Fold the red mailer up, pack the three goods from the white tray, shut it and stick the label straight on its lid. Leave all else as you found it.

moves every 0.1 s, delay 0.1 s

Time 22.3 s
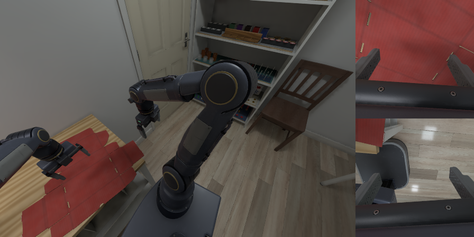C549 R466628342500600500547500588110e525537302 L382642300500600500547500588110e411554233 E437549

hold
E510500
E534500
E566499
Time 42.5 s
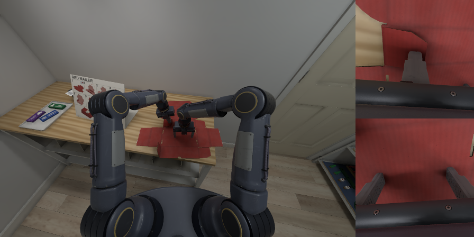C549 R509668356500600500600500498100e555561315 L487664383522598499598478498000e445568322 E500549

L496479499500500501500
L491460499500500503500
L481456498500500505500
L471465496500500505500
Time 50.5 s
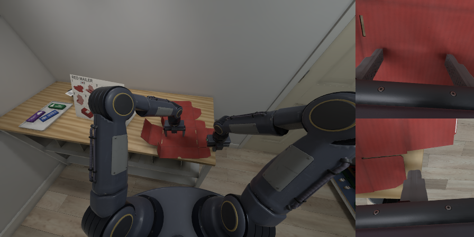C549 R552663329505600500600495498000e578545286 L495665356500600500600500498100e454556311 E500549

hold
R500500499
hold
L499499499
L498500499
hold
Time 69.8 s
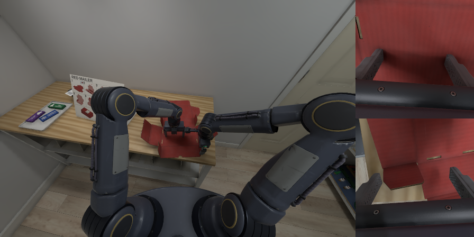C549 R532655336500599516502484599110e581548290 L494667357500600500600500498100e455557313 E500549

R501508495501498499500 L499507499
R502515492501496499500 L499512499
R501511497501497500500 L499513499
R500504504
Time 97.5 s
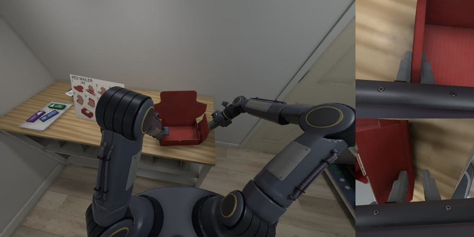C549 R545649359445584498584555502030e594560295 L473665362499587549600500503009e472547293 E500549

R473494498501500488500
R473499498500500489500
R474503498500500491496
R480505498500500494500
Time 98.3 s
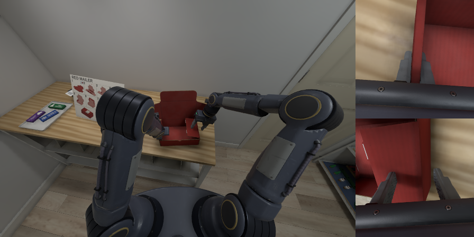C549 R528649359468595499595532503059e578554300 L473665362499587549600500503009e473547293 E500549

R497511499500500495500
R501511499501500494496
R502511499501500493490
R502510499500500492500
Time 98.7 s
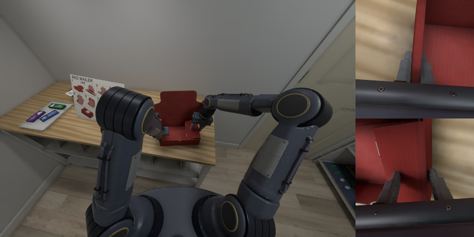C549 R527653359474597499596526503045e575554302 L473665362499587549600500503009e473547293 E500549

R502509499500500492493
R503508499500500492500
R504508499500500492490
R505507499500500492500
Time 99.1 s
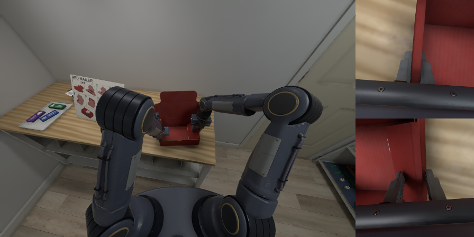C549 R528657359485599499599515503033e570554305 L473665362499587549600500503009e473547294 E500549

R504506500502500493500
R503506502508500495500
R502506504514501497500
R501505505517501498500
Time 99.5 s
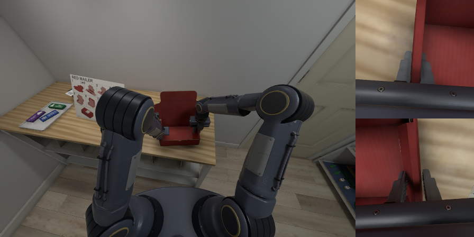C549 R529659359495600504600505503024e566553305 L473665362499587549600500503009e473547293 E500549

R501505506517500499500
R501505507518500499500
R501506507518501498500
R502505505516501498500e464491492
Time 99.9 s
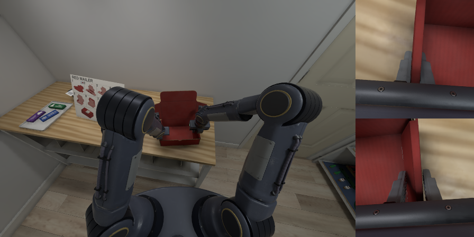C549 R529661362496596529600503504025e561548300 L473665362498587549600500504009e473547294 E500549

R502505505514501498500e452494492
R503505504511501499474e440497490
R505505501506501499500e452501493 L498503499502501500500
R507505501502501498500e471503499
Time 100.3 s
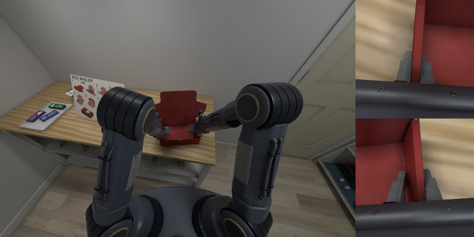C549 R529662364497587548600502504026e542544296 L473665362498587549600500504009e473547294 E500549

R507505500e484503502
Re489504503
hold
hold
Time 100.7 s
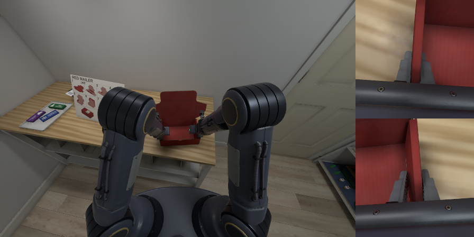C549 R529663364495586550600503504020e537545295 L473665362498587549600500504009e474547294 E500549

hold
hold
hold
hold
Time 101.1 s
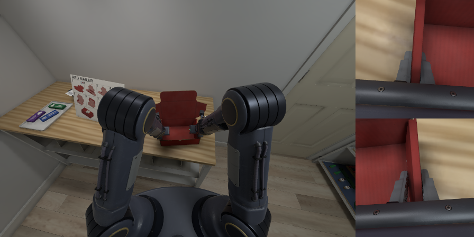C549 R529662364495586550600503504019e536544295 L473665362498587549600500504009e473547294 E500549

R505506500
hold
R501505500
hold
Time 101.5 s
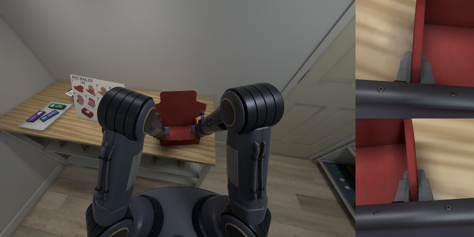C549 R530663364497586550600501504009e536545295 L473665362498587549600500504009e473547294 E500549

hold
R501503500e503502504
R501501500e509501503
R501499500e513500503
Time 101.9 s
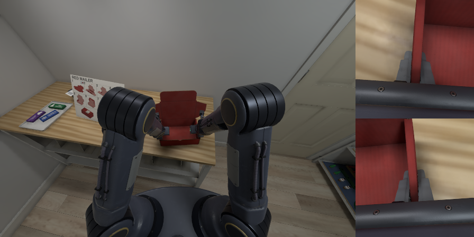C549 R530663364498586550600500504009e536545295 L473665362498587549600500504009e473547294 E500549

R501497500e515499502 L499503499
R501497500e512499502
Re508500502
hold
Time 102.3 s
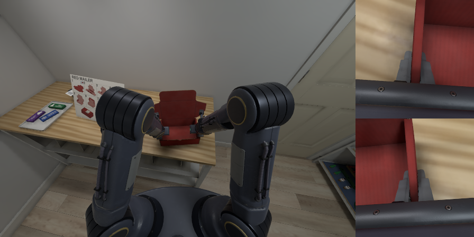C549 R530662364499586550600499504009e540544294 L473665362499587549600499504009e473547293 E500549

hold
hold
R501501500499501501507
R501502500
R501503499
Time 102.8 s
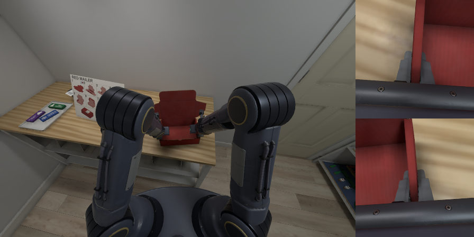C549 R530662364499587550600499504009e540544295 L473665362499587549600499504009e473547293 E500549

R501505499
R501506499
R500508500
R501510500
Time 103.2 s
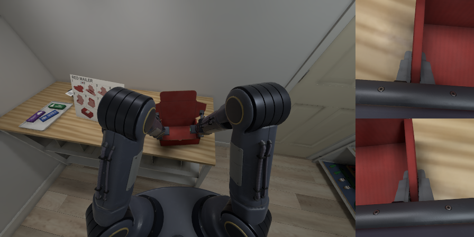C549 R530663364498587550600500504010e538545295 L473665362498587549600500504009e473547293 E500549

R501509500
R500510500
R501510500500501499507
R501510501
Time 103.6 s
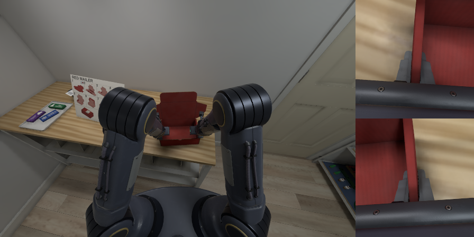C549 R531666364498587549600500504010e533546297 L473665362498587549600500504009e474547294 E500549

R501512502
R501514501
R500516501e440522500
R501518501e438524501
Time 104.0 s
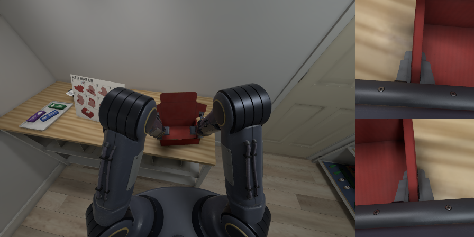C549 R531666364498587549600500504010e532547297 L473665363498587549600500504009e474547294 E500549

R501519501e440525502
R501519501501499497500e448524503
Re450523503
hold
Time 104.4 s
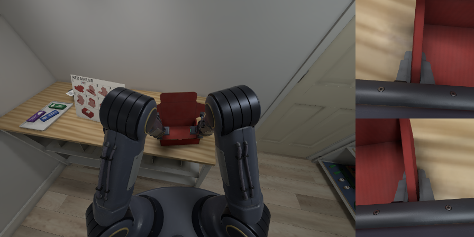C549 R531666364497587550600503501011e528548297 L473665363498587549600500504009e474547295 E500549

hold
hold
R501519501500498497510
R501519501500498497503
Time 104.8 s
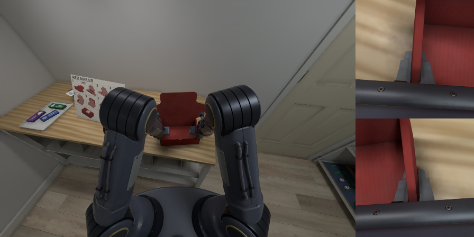C549 R531666364497587550600503501010e528548297 L473665363498587549600500504009e474547295 E500549

hold
hold
hold
hold
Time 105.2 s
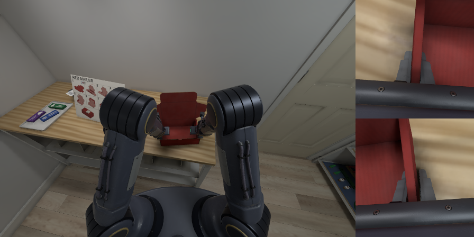C549 R531666364498587549600502500013e529547297 L473665363498587549600500504009e474547295 E500549

hold
hold
R499514500
R499508500 L499502500
R499503500 L499501500
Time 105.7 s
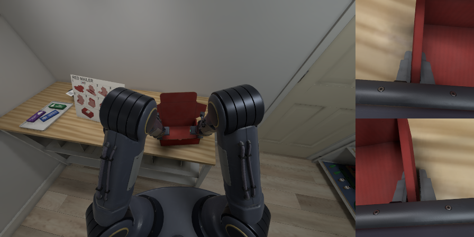C549 R531666364498587549600502500014e530547297 L473665363498587549600500504009e474547294 E500549

R500498500 L500500499
R506497499501500500500e489500496 L506500496501500500500
R512497498502498500500e477501494 L512500492501499500500
R515497498e473502494 L515500490501498500500
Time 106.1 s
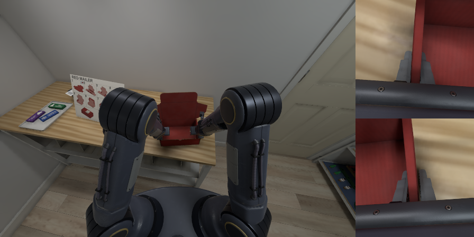C549 R532665362499588548600500503013e536546296 L474665361498587549600500504009e475547292 E500549

R516497498502498500500e478503497 L516500490501498500500
R516498497501497500500 L516500490501498500500
R516499497 L516500490
R515500496501498500500 L515500490500499500500
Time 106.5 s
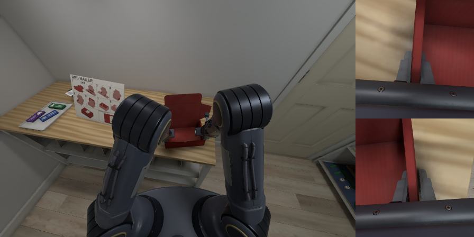C549 R538665361497587549600500507013e531546294 L481665357496587550600500508009e483547287 E500549

R514499496501498500500 L514501491500498500500
R509499497 L509500494
R504500498500500500511 L503500497501500500510
R500500499 L499500499500500500508
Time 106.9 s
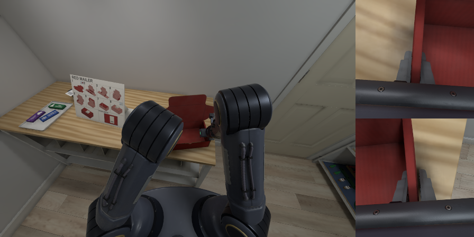C549 R544665359495587550600500509013e532546295 L486665354495587550600500510009e488548283 E500549

R499499500500500499521 L499500500500500500526
L499499500
R499497498 L499497499
R500488496e514491489 L500488497
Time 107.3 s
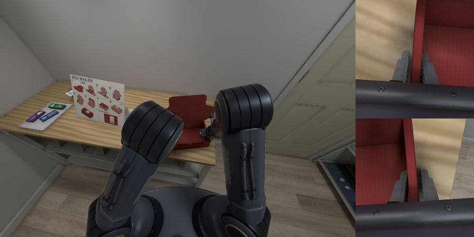C549 R544665360496587549600499509026e532545295 L486665354495587550600500510017e487548283 E500549

R500477496e517486479 L500477495
R500472496e499488475 L500471494e474482486
R500469494e478491471 L498468494
R502462490500500500500e469493463 L494461492499501500500
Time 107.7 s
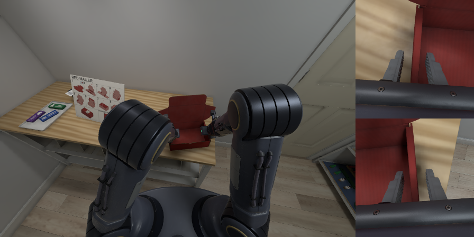C549 R544656358496587550600500510035e535541287 L486657352495587550600500510035e480542278 E500549

R508460486498501500505 L486461487496502500509
R516468482491502500500 L473472484490505500500
R523478479485503499510 L461486483485507500518
R529485476483503499500 L455493483483507500500
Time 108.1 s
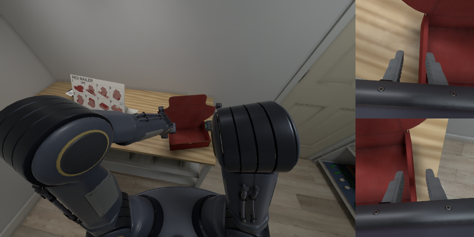C549 R548641353496589545600500508039e522539273 L480642348497590544600501506035e457535272 E500549

R532488473482504499505 L453495480483507501523
R534489471481504499500 L452495479483508501500
R534489472482503499505 L452495480483508500508
R533489473482503499500e499509523 L454495481483507500500
